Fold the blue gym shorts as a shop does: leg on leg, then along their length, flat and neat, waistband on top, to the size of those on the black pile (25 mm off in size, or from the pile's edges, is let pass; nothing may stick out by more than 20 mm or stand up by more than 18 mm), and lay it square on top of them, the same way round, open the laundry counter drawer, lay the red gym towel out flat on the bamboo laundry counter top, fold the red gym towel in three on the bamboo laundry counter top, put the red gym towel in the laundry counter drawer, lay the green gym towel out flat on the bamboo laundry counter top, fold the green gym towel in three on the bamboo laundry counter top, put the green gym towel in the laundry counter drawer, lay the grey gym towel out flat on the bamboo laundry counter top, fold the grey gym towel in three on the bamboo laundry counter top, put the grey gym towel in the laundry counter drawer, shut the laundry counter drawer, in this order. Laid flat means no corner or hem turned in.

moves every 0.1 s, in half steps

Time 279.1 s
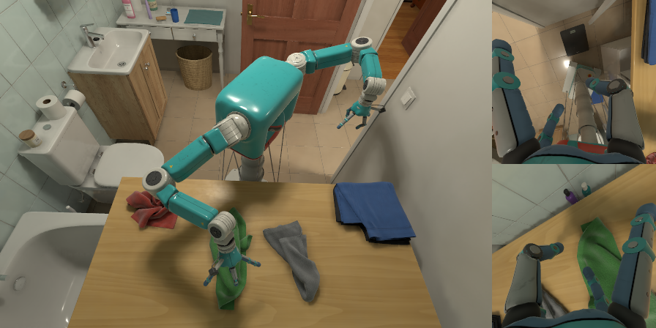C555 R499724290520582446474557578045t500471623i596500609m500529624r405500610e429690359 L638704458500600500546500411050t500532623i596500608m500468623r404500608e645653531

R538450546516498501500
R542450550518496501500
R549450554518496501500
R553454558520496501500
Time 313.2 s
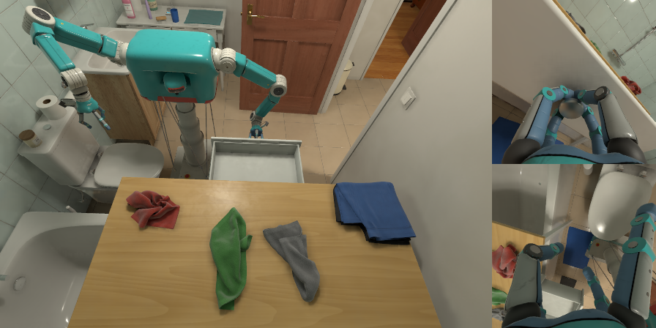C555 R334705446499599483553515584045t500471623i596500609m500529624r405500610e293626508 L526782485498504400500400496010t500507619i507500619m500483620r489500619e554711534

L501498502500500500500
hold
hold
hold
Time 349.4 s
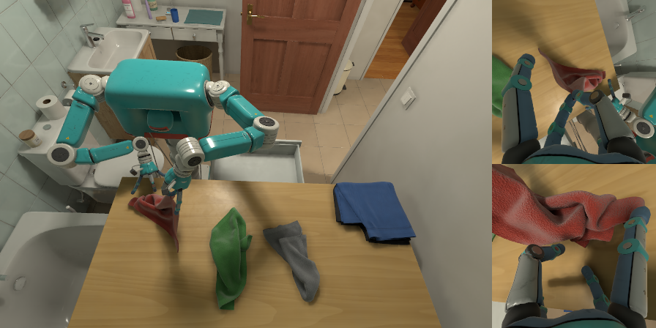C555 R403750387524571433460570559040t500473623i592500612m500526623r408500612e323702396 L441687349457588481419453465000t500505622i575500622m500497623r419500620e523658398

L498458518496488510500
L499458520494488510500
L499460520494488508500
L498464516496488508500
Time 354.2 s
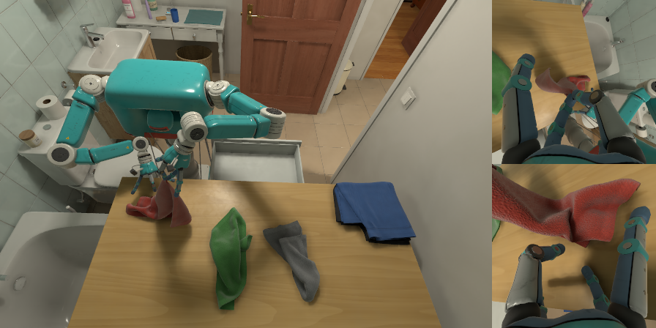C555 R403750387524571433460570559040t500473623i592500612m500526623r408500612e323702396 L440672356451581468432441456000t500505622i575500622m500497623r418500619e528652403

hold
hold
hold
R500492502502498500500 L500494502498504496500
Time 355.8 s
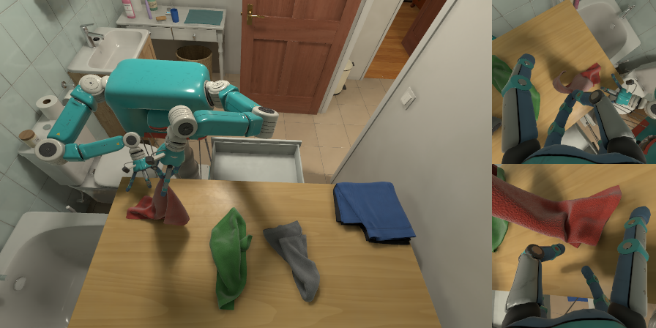C555 R399742388528574440462567564040t500473623i592500612m500526623r408500612e315695396 L439666353461587471410457492000t500505622i575500622m500497623r417500619e520647399

R488482502504500498500 L498484498492520486500
R486480500504500498500 L498484498492520486500
R486480500506500496500 L496484498490520486500
R484482500508500496500 L498482498490522486500
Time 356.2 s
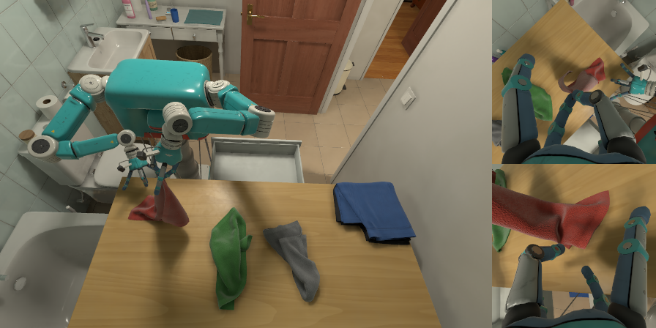C555 R396738388530576442463565567040t500473623i592500612m500526623r408500612e311692396 L439663352466589470406467509000t500505622i575500622m500497623r417500619e516645398

R482482500508500494500 L498482498490522486500
R482480500512500490500 L498484498490522486500
R478478499516500486500 L498482498490524488500
R472480495516500484500 L498482498490526488500
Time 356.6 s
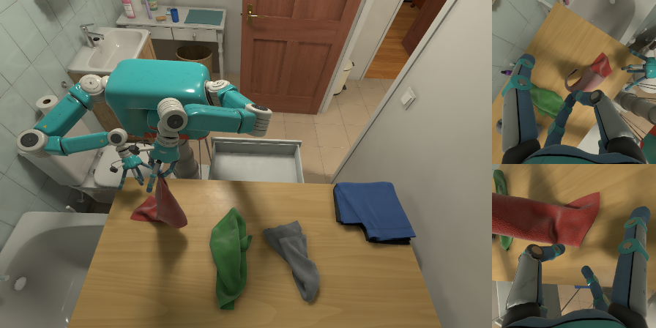C555 R392734388536579449468561572040t500473623i592500612m500526623r408500612e301687400 L438660351470590469406478527000t500505622i575500622m500497623r417500619e513643397

R470480493516500484500 L498482498488524490500
R468478491518502484500 L498482498488524490500
R466478489518502484500 L498480496488526488500
R464480489518500486500e447474545 L498480496488526488500
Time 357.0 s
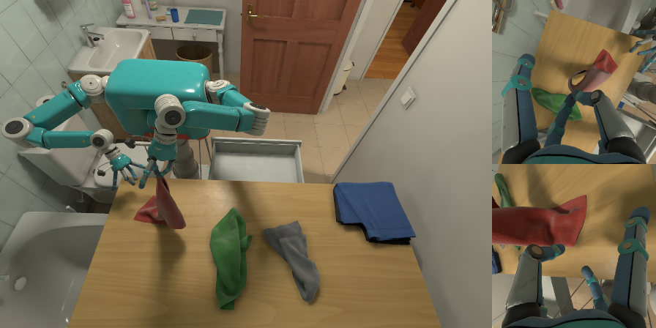C555 R385730386545579459476555580040t500473623i592500612m500526623r408500612e288681409 L438657350471590467412489547000t500505622i575500622m500497623r417500619e511642397

R462480487518500486500 L498480498490524488500
R464480485518502484500 L498480498490524488500
R466480485516502484500 L498480498488526490500
R470482485516500484500 L498482498488526490500
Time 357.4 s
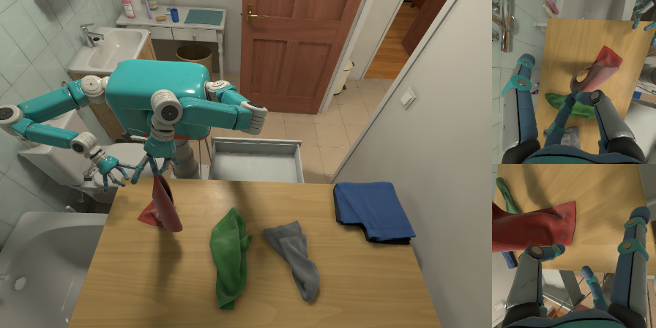C555 R377726383554578469483546587040t500473623i592500612m500526623r408500612e279675419 L437653349472589465422500563000t500505622i575500622m500497623r417500619e509640397

R472482483518500484500 L500480498488524488500
R476482485518502484500 L500480498488524488500
R478484485516502486500 L498482498488524488500
R482486484514502488500 L498482498488524488500
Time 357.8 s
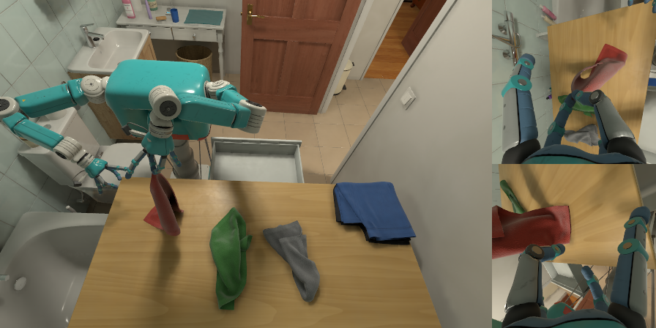C555 R372723379563574478489537592040t500473623i592500612m500526623r408500612e275671425 L437649348473588462436513576000t500505622i575500622m500497623r417500619e508639397

R484486484510502488500 L498482498488522488500
R484488484510502488500 L498480498488522488500
R484488484510500488500 L498480500486522486500
R486488484508500490500 L498482500486522488500
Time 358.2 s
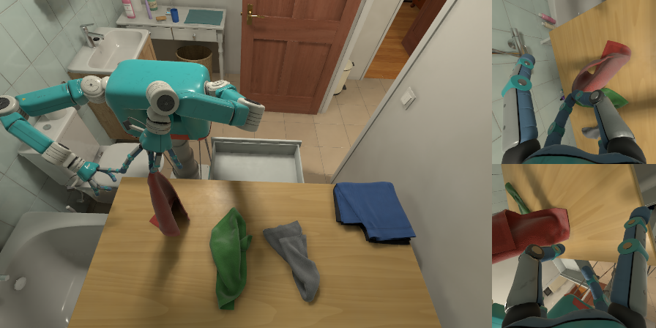C555 R368720375570569483493530595040t500473623i592500612m500526623r408500612e273672427 L437646347474587458452526584000t500505622i575500622m500497623r417500619e506637397

R486488484508502490500 L500484500488520488500
R488488482508502490500 L500482498488520488500
R487488480508502490500 L498482498488520488500
R487490480508502490500 L498482500488520488500
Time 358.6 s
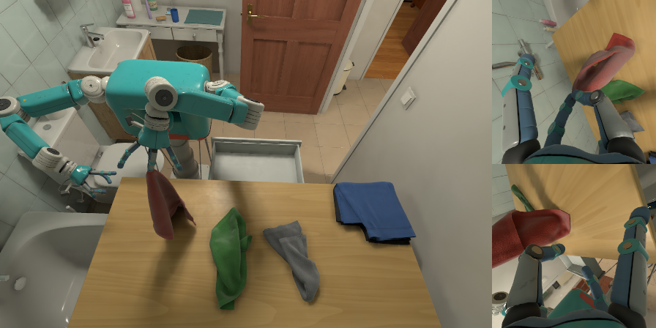C555 R366718370575565486496525597040t500473623i592500612m500526623r408500612e273674428 L436643346475585454468538587000t500505622i575500622m500497623r417500619e506636397

R490490482508502490500 L500482500488520488500
R490490482508500490500e504506494 L500482500490518490500
R490490482508500490500e504508494 L500484498490518490500
R492490482508502490500e506516492 L498484498490518490500
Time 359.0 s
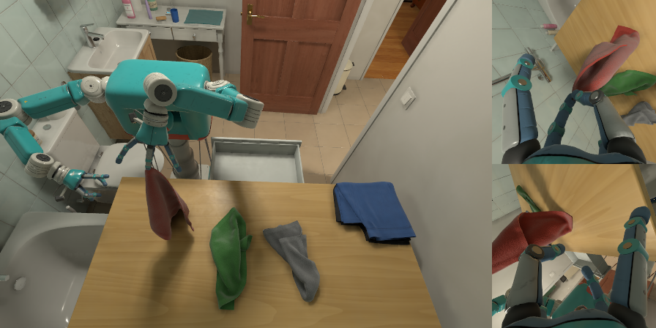C555 R363716366580559490499519598040t500473623i592500612m500526623r408500612e273677427 L436639346474583451484547587000t500505622i575500622m500497623r417500619e505634398

R494492482508502492500e506520492 L498484500490516490500
R496492482506502492500e506526494 L498484502490516490500
R496492482506502492500e508526492 L500486500490516492500
R496494484506500492500e508522492 L500486500490516492500
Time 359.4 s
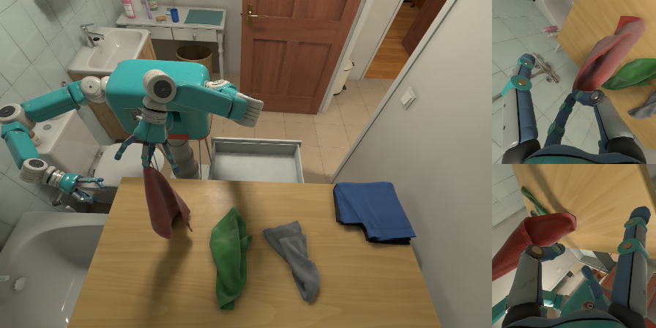C555 R362715362583554492501513599040t500473623i592500612m500526623r408500612e275682425 L436637345474581448498554584000t500505622i575500622m500497623r417500619e505633398

R496494484506500492500e508522492 L500488500492514492500
R498494484506502494500e508520492 L500486500492512492500
R498496488504502494500e506520496 L500488502492512492500
R498496494502500496500e504514498 L500490502
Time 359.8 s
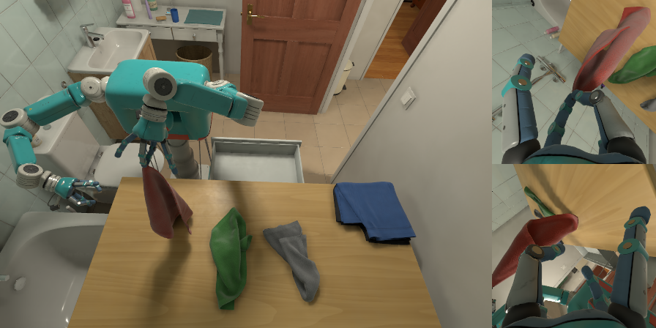C555 R361714358586550493502509600040t500473623i592500612m500526623r408500612e276686424 L436635344473579445510559580000t500505622i575500622m500497623r417500619e505633399

hold
hold
hold
hold
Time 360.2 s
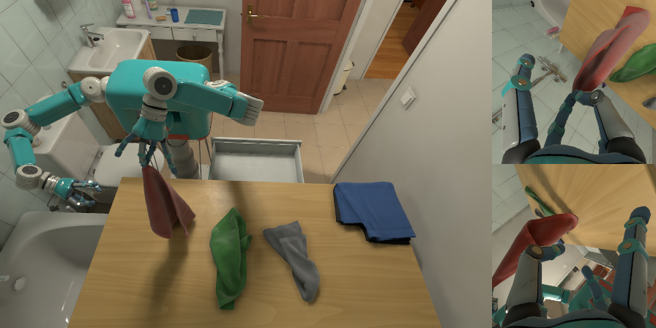C555 R361714358587550494502509600040t500473623i592500612m500526623r408500612e277687424 L436634344473579445511559580000t500505622i575500622m500497623r417500619e505633399

L500498504
hold
hold
L500496504
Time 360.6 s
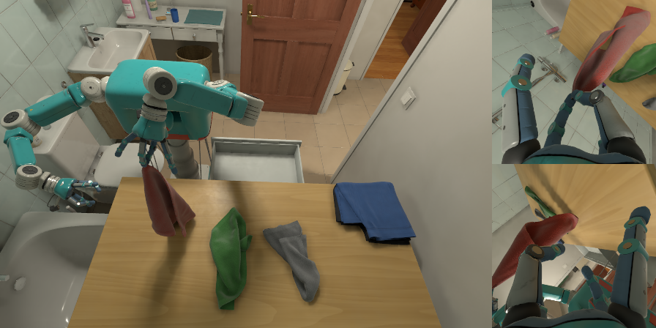C555 R361714358587550494502509600040t500473623i592500612m500526623r408500612e277687424 L436634345473579445511559580000t500504622i575500622m500497623r417500619e505633399

hold
hold
hold
E500499
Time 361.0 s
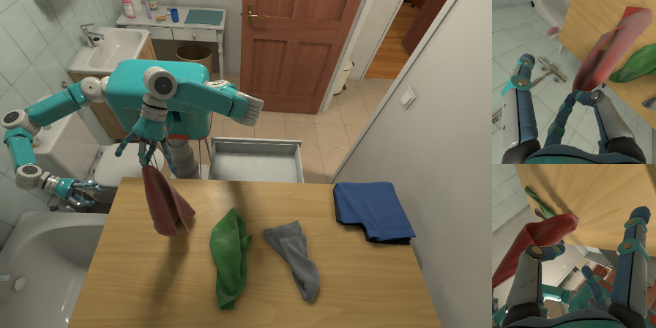C555 R361714358587550494502509600040t500473623i592500612m500526623r408500612e277687424 L436634345473579445511559580000t500504622i575500622m500497623r417500619e505633399

E501484
E504456
E507425
E509405
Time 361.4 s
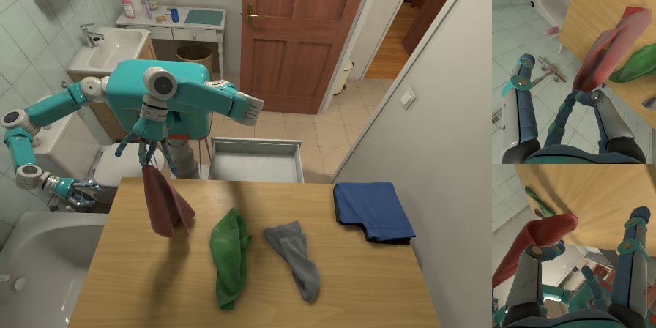C555 R361714358587550494502509600040t500473623i592500612m500526623r408500612e277687424 L436634345473579445511559580000t500504622i575500622m500497623r417500619e505633399

E509405
E507426
hold
hold
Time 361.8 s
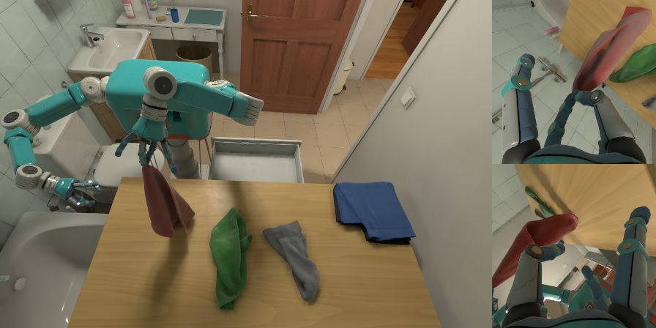C555 R361714358587550494502509600040t500473623i592500612m500526623r408500612e277687424 L436634345473579445511559580000t500505622i575500622m500497623r417500619e505633399

hold
hold
hold
hold
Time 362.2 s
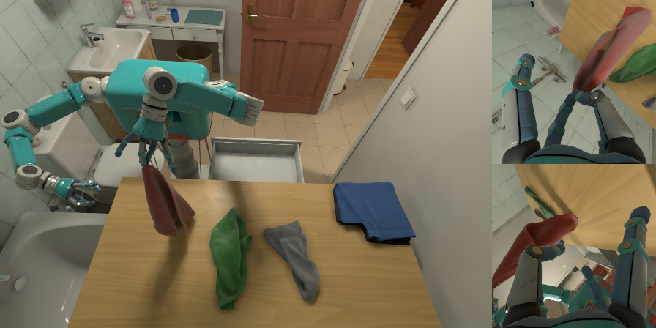C555 R361714358587550494502509600040t500473623i592500612m500526623r408500612e277687424 L436634345473579445511559580000t500504622i575500622m500497623r417500619e505633399

hold
hold
hold
hold
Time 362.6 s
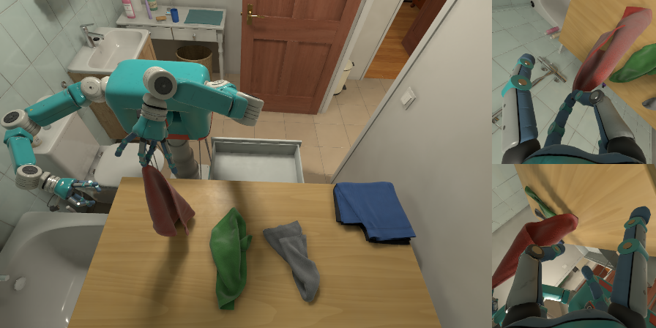C555 R361714358587550494502509600040t500473623i592500612m500526623r408500612e277687424 L436634345473579445511559580000t500504622i575500622m500497623r417500619e505633399

hold
hold
hold
hold
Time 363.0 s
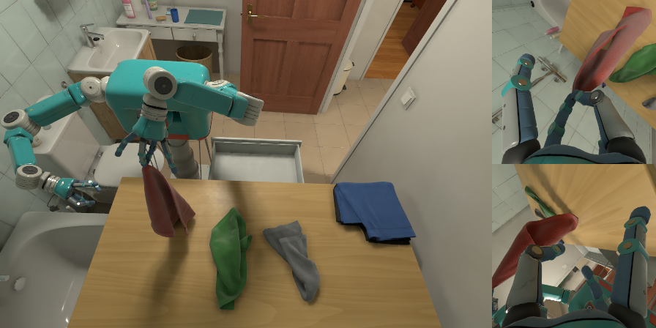C555 R361714358587550494502509600040t500473623i592500612m500526623r408500612e277687424 L436634345473579445511559580000t500504622i575500622m500497623r417500619e505633399

hold
hold
hold
hold
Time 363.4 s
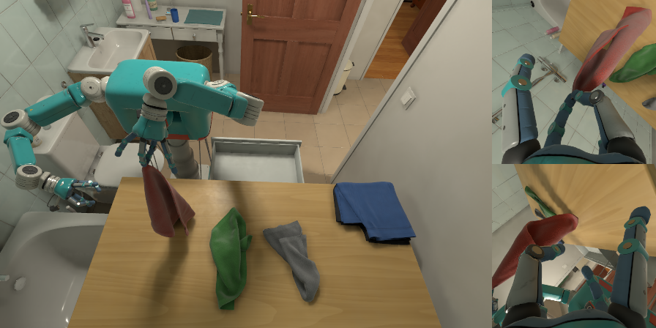C555 R361714358587550494502509600040t500473623i592500612m500526623r408500612e277687424 L436634345473579445511559580000t500504622i575500622m500497623r417500619e505633399

hold
hold
hold
hold
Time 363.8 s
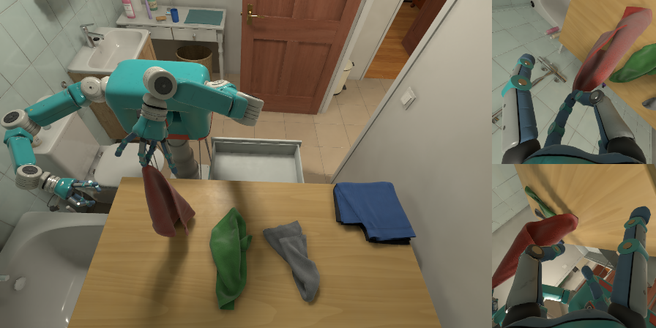C555 R361714358587550494502509600040t500473623i592500612m500526623r408500612e277687424 L436634345473579445511559580000t500504622i575500622m500497623r417500619e505633399

hold
hold
hold
L498508502502498502500
L496518500504496504500
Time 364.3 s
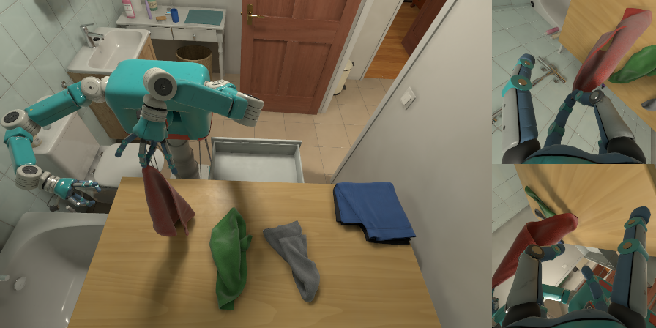C555 R361714358587550494502509600040t500473623i592500612m500526623r408500612e277687424 L435636345473579446510558581000t500505622i575500622m500497623r417500619e505633398

L494524500506496504500
L492526500506496504500
L490528500506494504500
L488528500508492504500
